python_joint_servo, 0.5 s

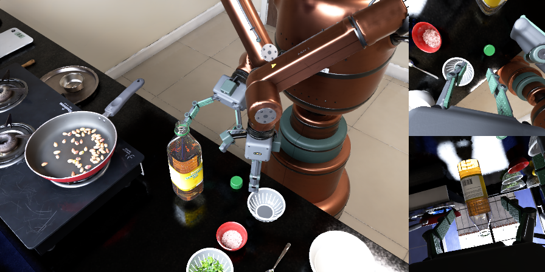R joints 130 36 -120 113 -139 64 -53, 680 -39 163, 90 4 -43, -4 100 0, 124. L joints 129 38 -129 91 136 -55 168, 649 121 93, 0 0 -100, -87 -50 0, 58. Torso joints 341. Camera 1183 440 924, -49 -46 -74, -66 75 -3
right.servo_j([2.270, 0.627, -2.088, 1.976, -2.428, 1.110, -0.917])
right.gripper.move(0.124)
left.servo_j([2.246, 0.663, -2.245, 1.581, 2.372, -0.957, 2.929])
left.gripper.move(0.058)
torso.move(0.341)

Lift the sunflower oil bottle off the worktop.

right.servo_j([2.157, 0.573, -2.117, 1.730, -2.475, 0.971, -0.985])
left.servo_j([2.248, 0.664, -2.244, 1.583, 2.372, -0.958, 2.929])
